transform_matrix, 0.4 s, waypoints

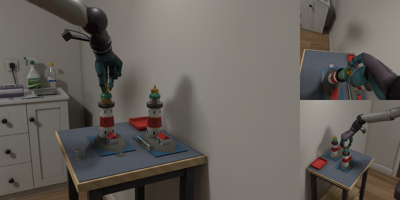R 612 39 192, 0 -2 -100, 49 87 -1, 18, tips 16 30 124, 23 62 125, 6 63 125, -10 43 56, -22 41 51. Base. Camera 470 -853 346, 31 92 -22, 95 -32 1
matrix: -0.871 0.492 0.000 0.612 0.492 0.871 -0.015 0.039 -0.007 -0.013 -1.000 0.192; gripper: 0.018; thumb: 0.016 0.030 0.124; index: 0.023 0.062 0.125; middle: 0.006 0.063 0.125; ring: -0.010 0.043 0.056; little: -0.022 0.041 0.051
base: 0.000 0.000 0.000

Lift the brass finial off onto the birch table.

matrix: -0.859 -0.512 0.000 0.613 -0.512 0.859 0.003 0.037 -0.002 0.002 -1.000 0.194; gripper: 0.002; thumb: 0.013 0.042 0.121; index: 0.023 0.059 0.124; middle: 0.006 0.058 0.124; ring: -0.010 0.044 0.055; little: -0.021 0.041 0.051
